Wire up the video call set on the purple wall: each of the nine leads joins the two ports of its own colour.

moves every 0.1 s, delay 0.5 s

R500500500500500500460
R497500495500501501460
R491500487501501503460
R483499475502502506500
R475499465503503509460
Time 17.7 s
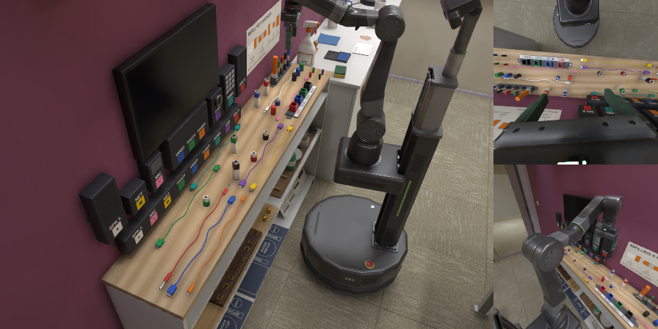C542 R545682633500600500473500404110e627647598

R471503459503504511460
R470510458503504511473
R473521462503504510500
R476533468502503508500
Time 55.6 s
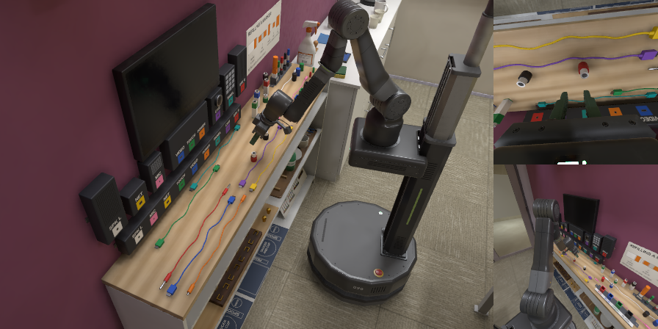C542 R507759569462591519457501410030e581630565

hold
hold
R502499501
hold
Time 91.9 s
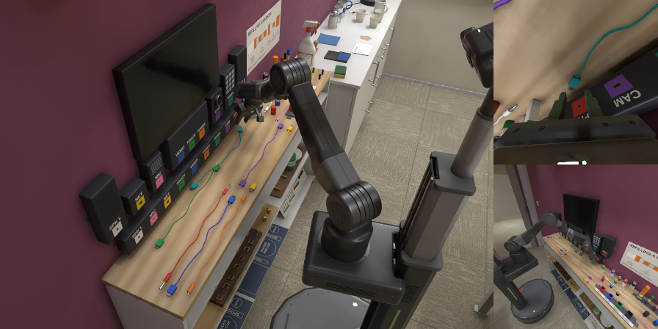C542 R494767615467590530416487448035e534659525

R501509499
hold
hold
R501498498500500500465
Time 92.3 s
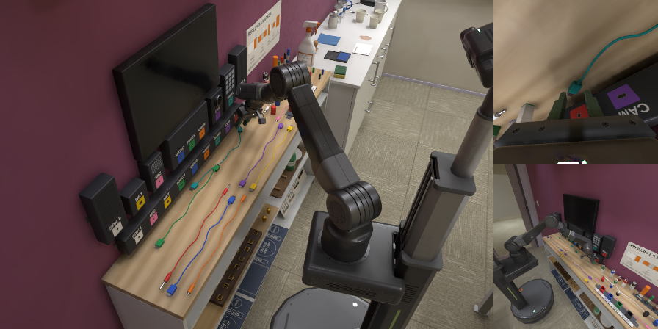C542 R493773615464590525422486439035e534663528

hold
R501499499
hold
hold
hold
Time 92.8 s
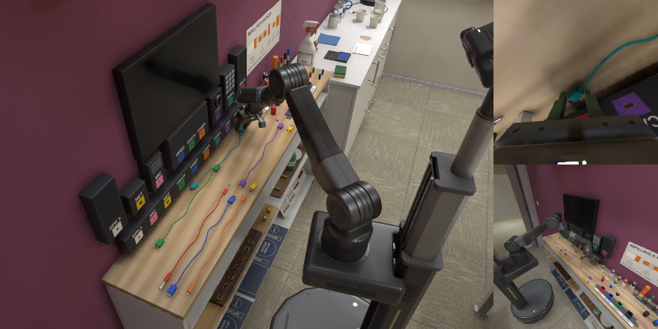C542 R493777615464590525422486439035e533666530

hold
hold
R500498499
R500494499
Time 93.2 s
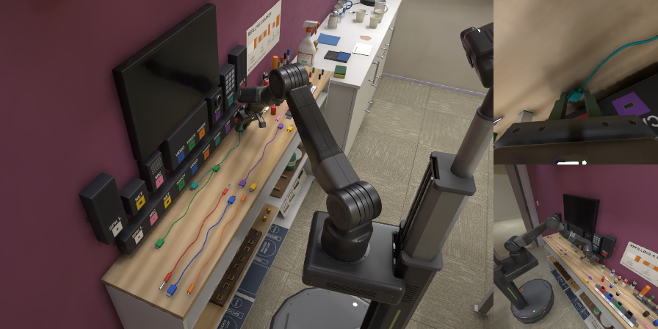C542 R493777615464590525422486439020e533665530

R500487498
R500481497
R499475495
R498470492501500500500
R496461487502499500500
R495458484502498499500
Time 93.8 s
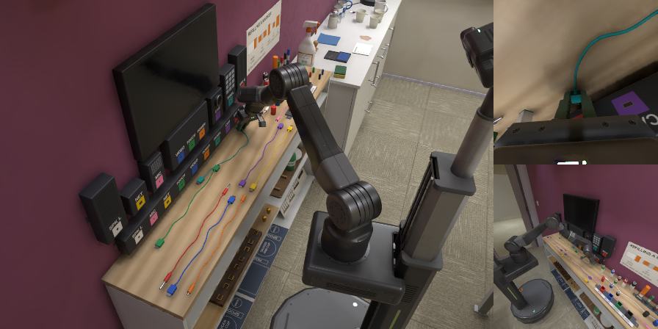C542 R493776615464590525422486439018e533665529

R495457482502498498500
R494455480502498498500
R493453475502498497500
R492453472502498497500
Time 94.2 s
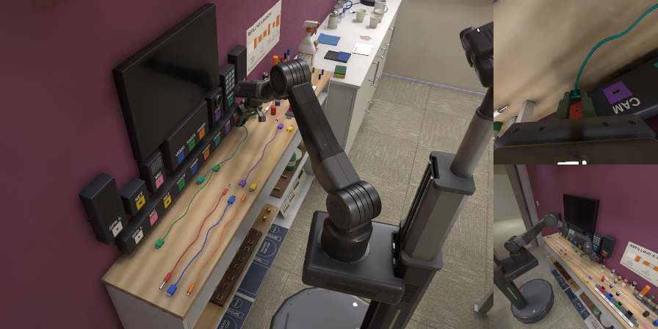C542 R493767613465590525422487439019e534659526

R490454469502498497500
R489456466502498497500
R487458464502497498500
R486460463502497498500
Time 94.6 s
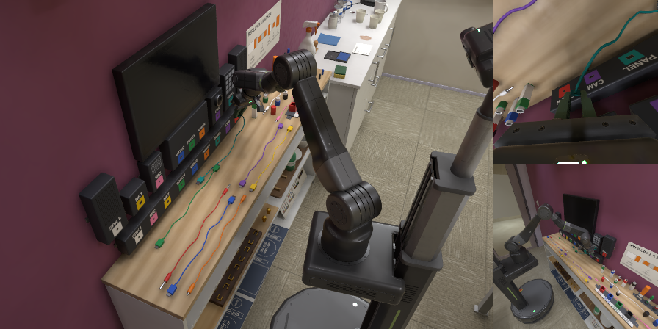C542 R490749606466590527423490437018e536646515

R485461462501497498500
R484462461501497499500
R483464460
R482465458500498500500
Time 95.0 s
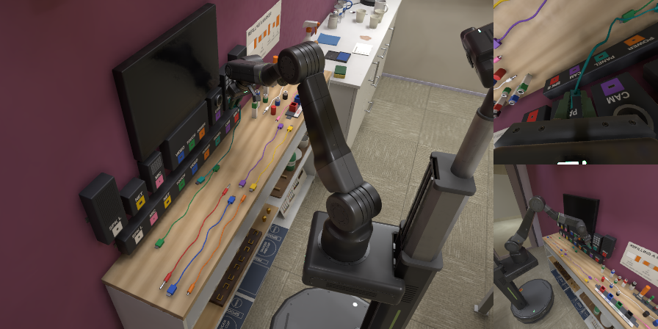C542 R486730593469590530425496434018e538634500

R482466457500497500500
R482466458500497500500
R483465458500498500500
R484465457500498500500
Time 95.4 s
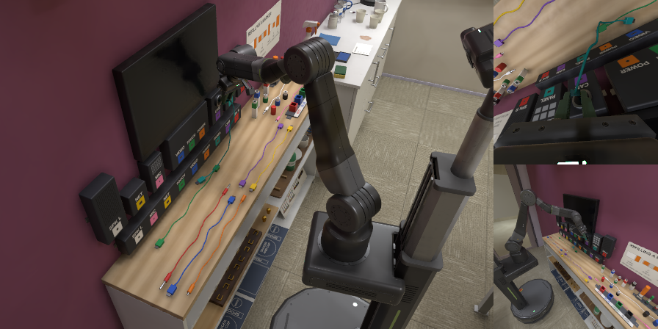C542 R479713577471591530428500431019e541625486

R487466457500499500500
R489468458499501500500
R491471459499504500500
R493474460500506500500
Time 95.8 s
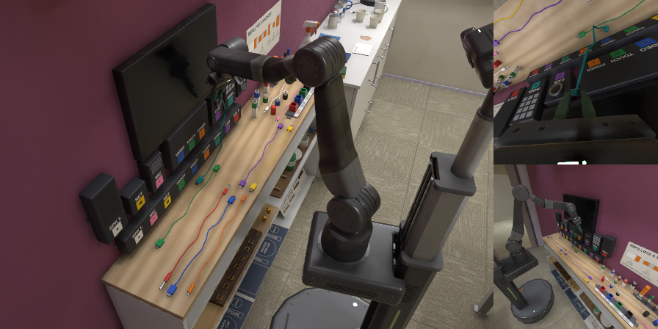C542 R471698560470590530430500428018e545619473

R496478462500508500500
R499482464500510500500
R501486465500512500500
R502490466500514500500
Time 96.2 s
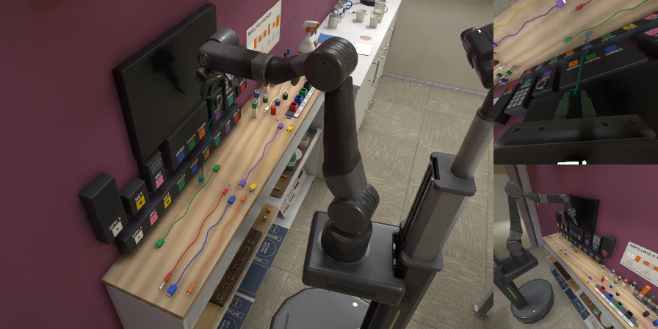C542 R465684542470591530431500428018e550615463

R504494468499517500500
R506497469499518501500
R506498470500519501500
R507499472500518500500
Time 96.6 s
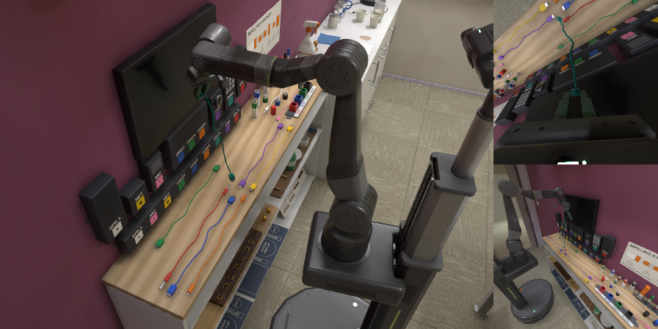C542 R462675526474591533422500437018e554613456

R506500474500517499500
R505500477500515500500
R504500480499513500500
R504499483499511500500
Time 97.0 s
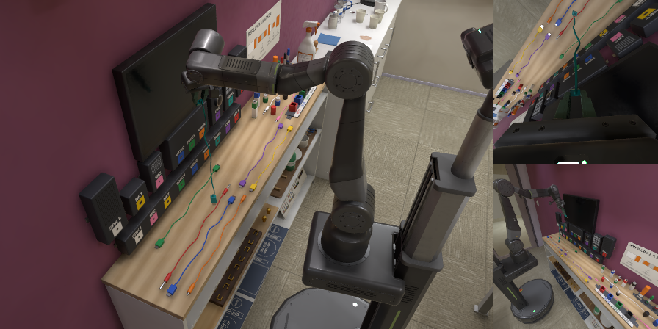C542 R463672512482591538410500457018e558612451

R504499487500509500500
R503500490500507500500
R503500493500504500500
R502500495500502500500
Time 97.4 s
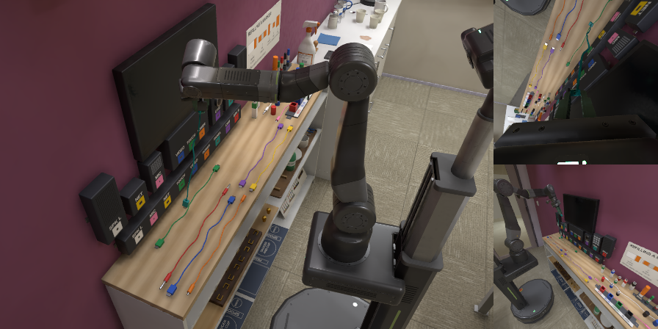C542 R466672500492590542402500481018e558612449

hold
hold
hold
hold
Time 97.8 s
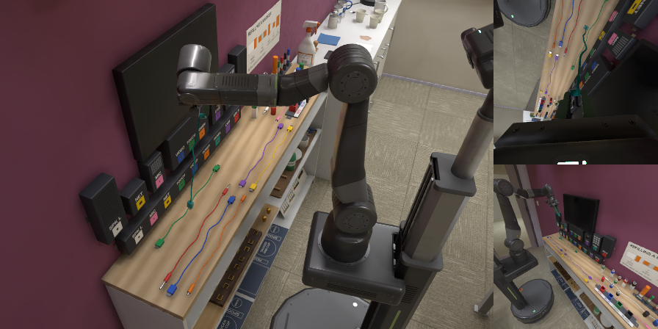C542 R467671494498590542400500495018e557612447

hold
R501500501
hold
hold
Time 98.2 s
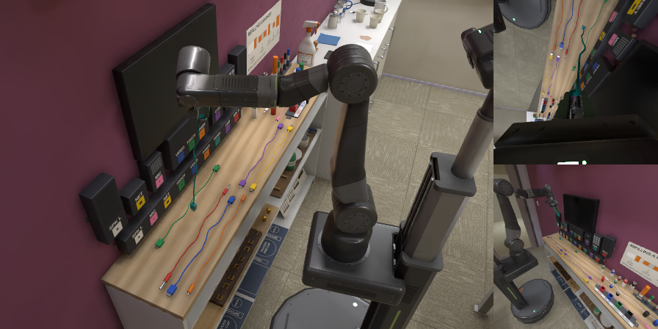C542 R467672493499590543400500497018e557612447

hold
hold
hold
hold
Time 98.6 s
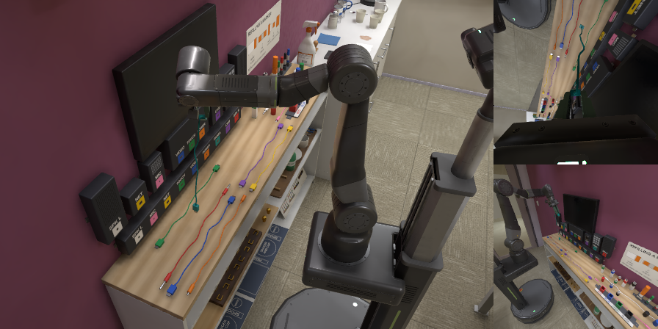C542 R467672493499590543400500497018e557612447

hold
hold
hold
hold
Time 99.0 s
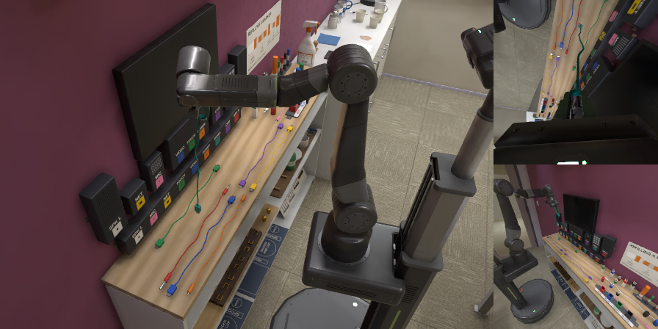C542 R467672493499590543400500497018e557612447

hold
hold
hold
hold
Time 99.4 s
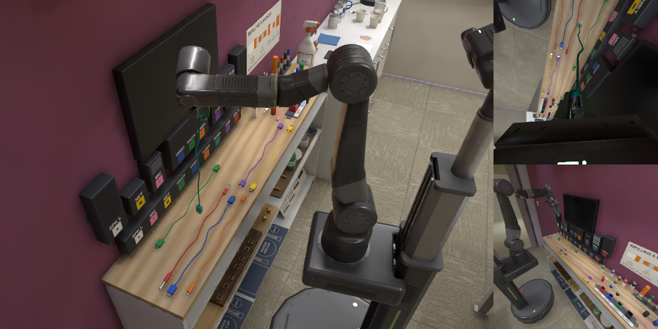C542 R467672493499590543400500497018e557612447

hold
hold
hold
hold
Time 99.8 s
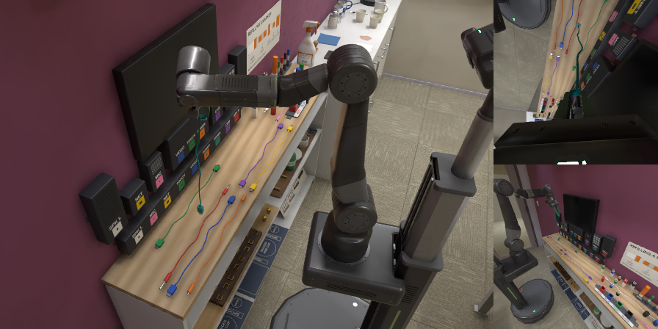C542 R467672493499590543400500497018e557612447

hold
hold
hold
hold
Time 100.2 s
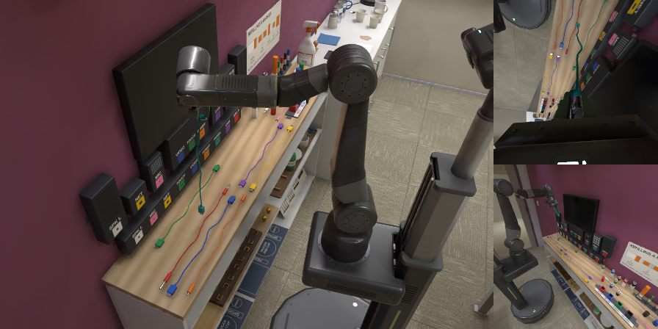C542 R467672493499590543400500497018e557612447

hold
hold
hold
hold
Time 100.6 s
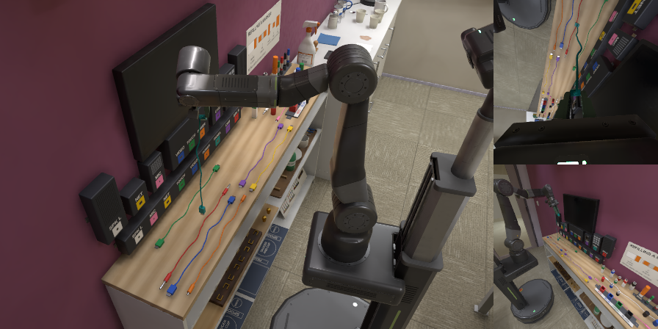C542 R467672493499590543400500497018e557612447

hold
hold
hold
R501502501
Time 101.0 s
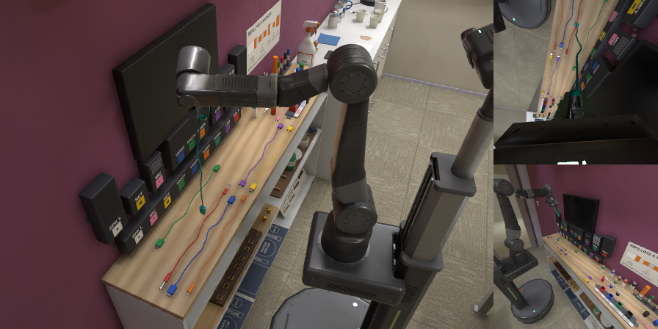C542 R467672493499590543400500497018e557612447

R502504502
R503507505
R505509509
R508511514
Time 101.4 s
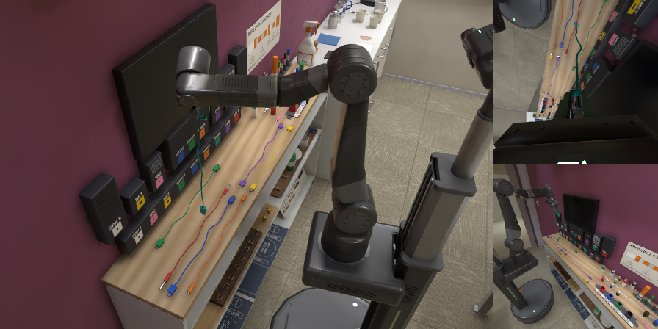C542 R467672493499590543400500497018e557612447

R510513519
R512516525499499500500
R514517530
R516520535500498500500
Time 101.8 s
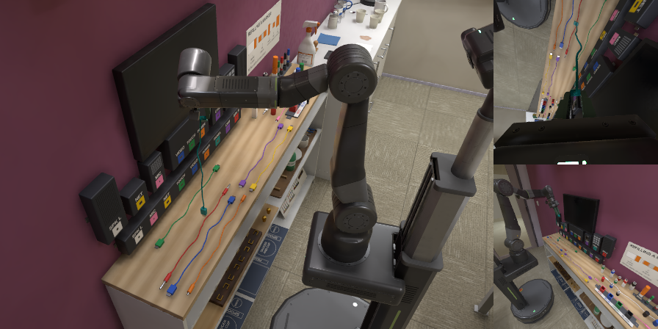C542 R468674495499590543400500497018e557612448

R517523539
R516524542501497500500
R516524544501496500500
R515525545500495500500
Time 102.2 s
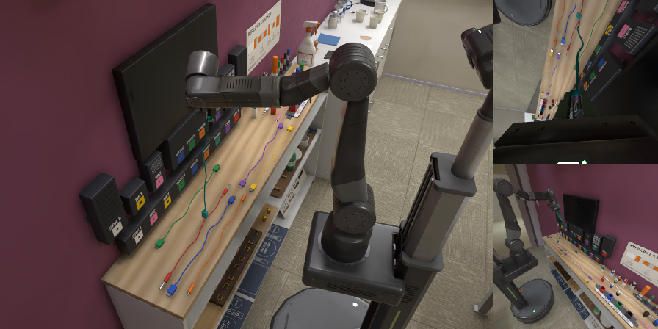C542 R472681504499591541400500496018e558612449

R513527545500495500500
R511530543501493500500
R509533541501491501500
R508536539500490501500
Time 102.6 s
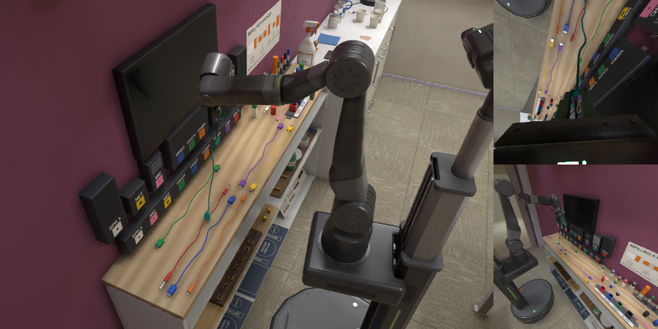C542 R479691521497591542400500492018e557612453

R507538537500489500500
R505539535501487500500
R504540533501485500500
R504540529500484500500
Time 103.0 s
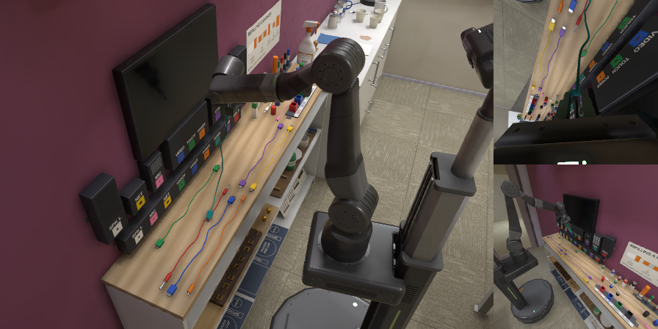C542 R484703541493591541401500483018e552614460

R503539525500483500500
R502538521501482500500
R501537517501481500500
R499534514500481501500
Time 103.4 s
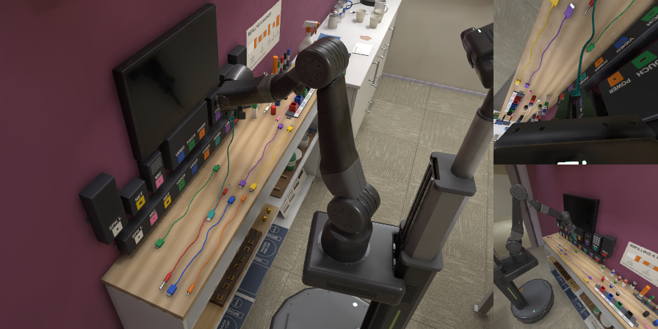C542 R486720557486591539406500466018e545618471

R498531511500481501500
R498529507500482500500
R498527504500483500500
R496524502500485500500
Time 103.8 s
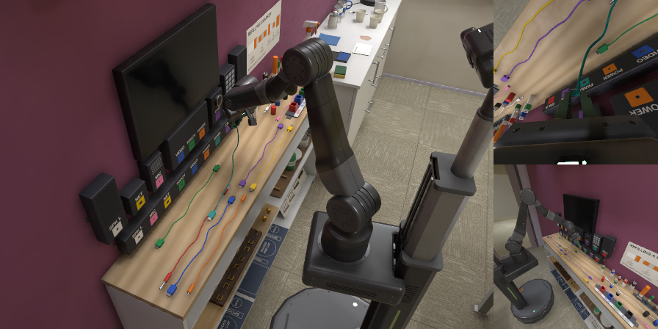C542 R487738568476591534418500443018e539625484

R497521500501487500500
R497517499501489500500
R498514499500491500500
R498512499500493500500
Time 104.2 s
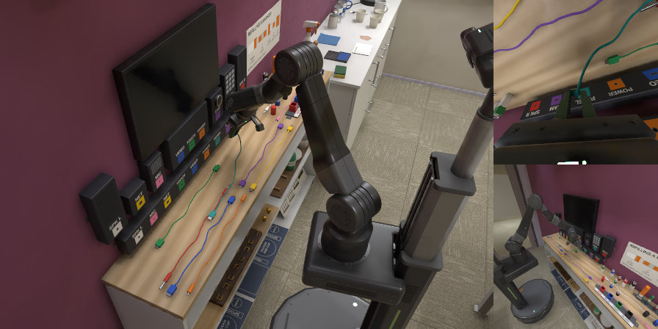C542 R486752572467591526436499423018e535632496

R499510499500495500500
R499507499
R500503499
R500501499
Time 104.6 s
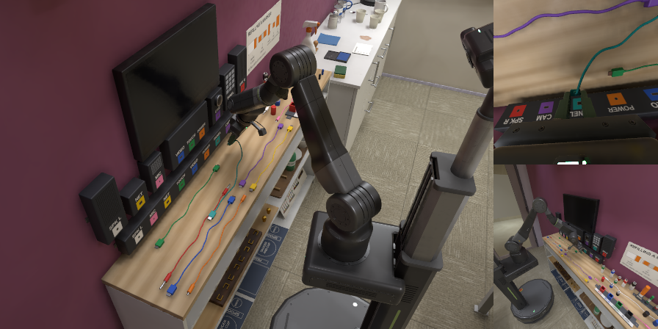C542 R485761573463591520452500413018e532638503

hold
hold
hold
hold
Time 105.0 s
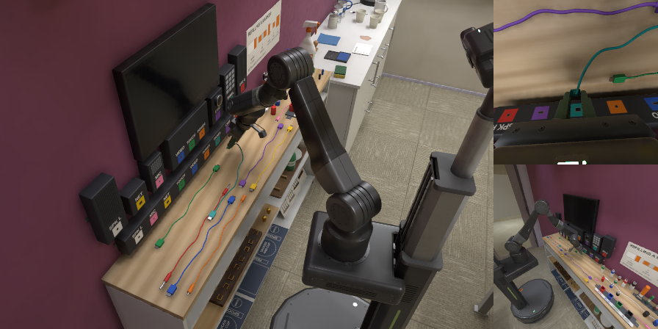C542 R484765573462591518457500410018e531641506

hold
R501498498
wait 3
R506499503501502498500
R513499508502505496500
R522499514503509494500
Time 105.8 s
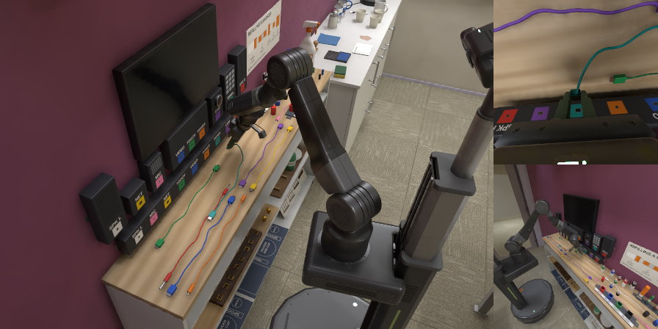C542 R484765573462591518457500410018e531641506

R528499518504513492500
R530497521505514492500
R528494523507515492500
R525492524509515493500
R521490524510515495500
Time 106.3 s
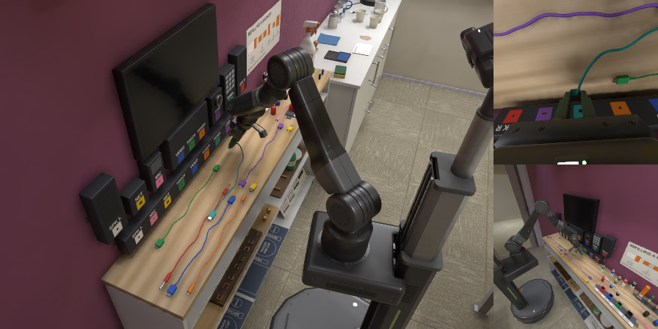C542 R486765575465591520454502411018e531641506

R517488523511515498500
R511486522512514500500
R502486517513513503500
R493488511513511507500
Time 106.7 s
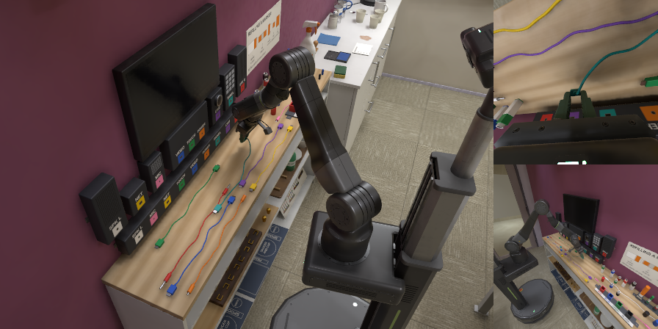C542 R498764584481593532438514423018e532641507

R485494501510508510500
R480500492506506513500
R479507481503505514500
R481514470499503513500
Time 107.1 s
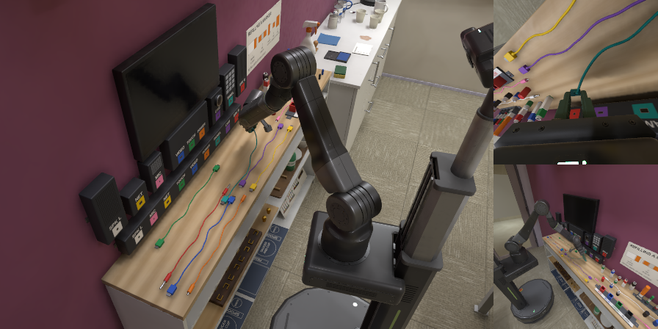C542 R505760594494587548424527441018e533641508

R484519464495502512500
R490520462493502511500
R495520465493502509500
R499516475494502505500
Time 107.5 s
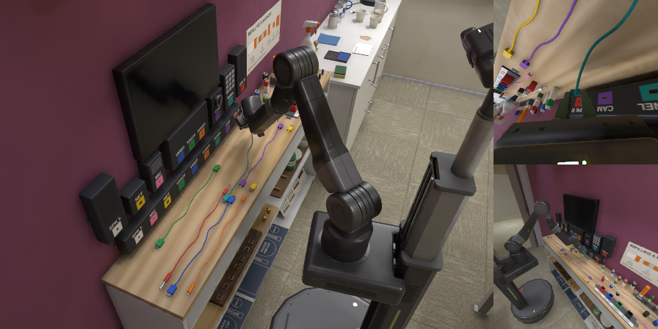C542 R500757596491578561414524456018e535642510

R500513486496501502500
R499511494
R500509498500500501500
hold
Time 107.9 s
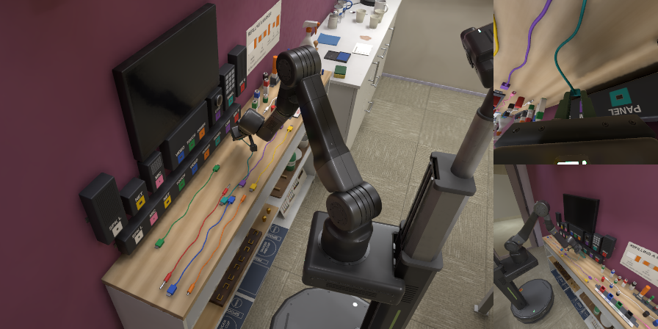C542 R493765582480579558409507459018e538642512

R501501499
hold
hold
R501502499499500499513
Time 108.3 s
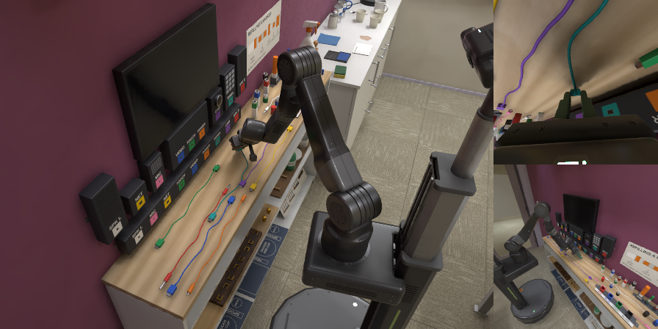C542 R492772575477581554408501461018e538644514

R501500500
R501492500
R501483500498500499500
R500483499497500499500
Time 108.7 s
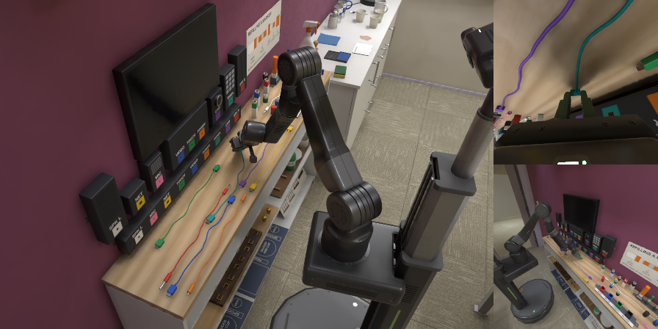C542 R492772575477580555408500461018e538644515

R500492499497500499500
R501498499
hold
hold
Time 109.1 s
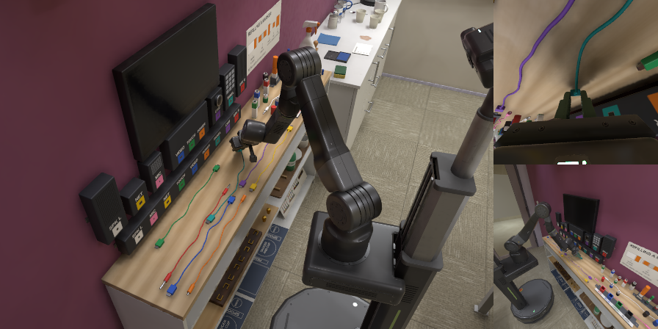C542 R492772575477581554408500461024e538644514

hold
R500499499500500500468
hold
hold
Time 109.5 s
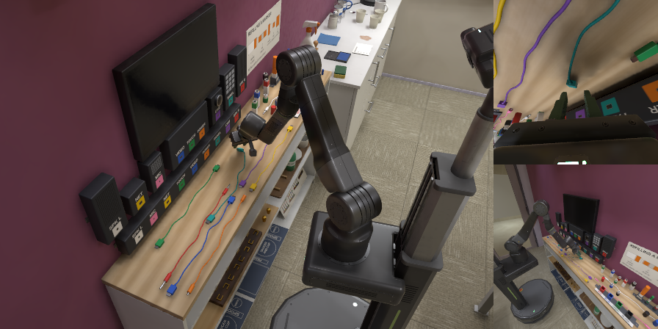C542 R492768575478584550408500461031e537641510

hold
hold
hold
R501500500500499500500
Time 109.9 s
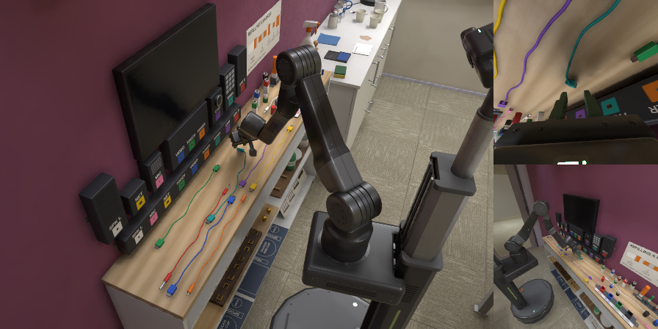C542 R492767575478584551408500461031e537641510

R501501501498497499500
R501501502497496498500
R500501502497495498500e489503496
R500502501498496499500e488502496
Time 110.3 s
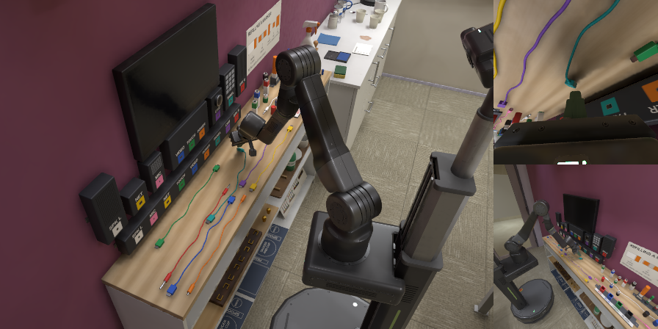C542 R492768575478584550408500461000e537641510

R500502499499497499500e489501495
Re492501495
hold
R502499499500500500500
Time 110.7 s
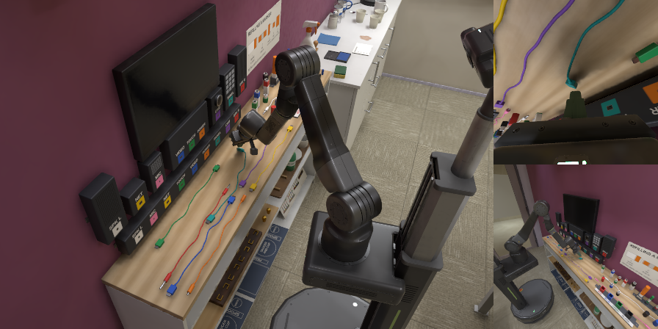C542 R492768576478585548410500457000e536642510

R501499499
hold
hold
R503496503501501496531e491500493
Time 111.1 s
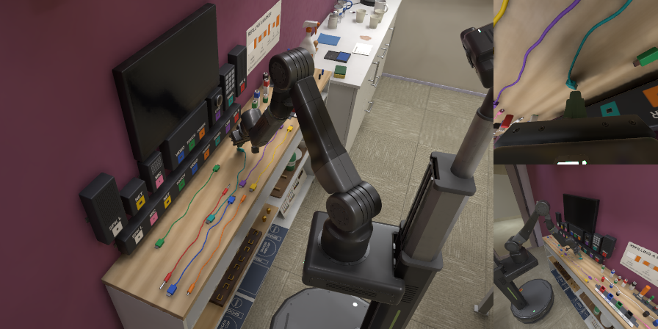C542 R492769577477587544412500453000e532642508

R505495503500501493500
R505496499496500493500
R506497498494501494500
R505498498490502498500
